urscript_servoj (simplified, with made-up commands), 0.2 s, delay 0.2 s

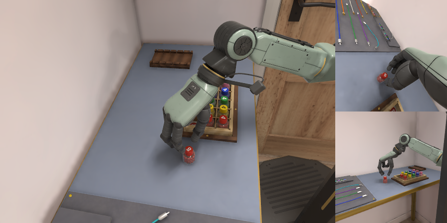R joints -88 2 114 13 -76 -18, 31 499 72, -2 6 -100, -31 95 7, 26, tips 19 34 149, 31 79 150, 8 79 150, -13 49 79. Torso joints 634. Base. Camera -350 592 574, 70 -9 -71, -21 -97 -8
servoj([-1.5359, 0.0282, 1.9826, 0.2342, -1.3343, -0.3220])
rq_move(198)
set_thumb([0.019, 0.034, 0.149])
set_index([0.031, 0.079, 0.150])
set_middle([0.008, 0.079, 0.150])
set_ring([-0.013, 0.049, 0.079])
set_torso([0.634])
set_base([0.000, 0.000, 0.0000])

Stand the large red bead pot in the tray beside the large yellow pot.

servoj([-1.5573, 0.0071, 1.9403, 0.2244, -1.2683, -0.3176])
rq_move(197)
set_thumb([0.019, 0.033, 0.149])
